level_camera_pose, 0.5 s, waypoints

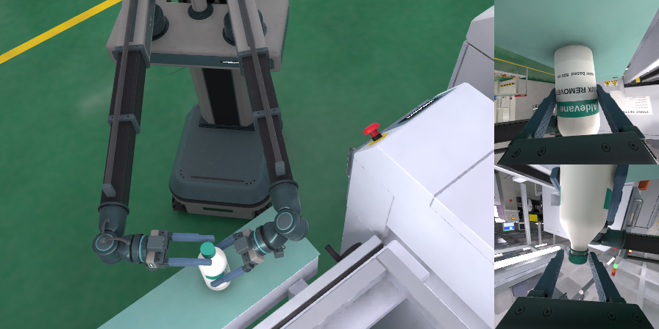R -192 1119 495, 100 -1 -7, 7 0 100, 47. L -198 1234 496, -85 48 -23, 26 0 -97, 69. Camera 2229, -7 84 54, 100 9 0
R452780374600499493507500600047 L451809374415548477526500403069

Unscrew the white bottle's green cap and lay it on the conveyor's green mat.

R452780374595499469531500595047 L451809374415548477526500403059
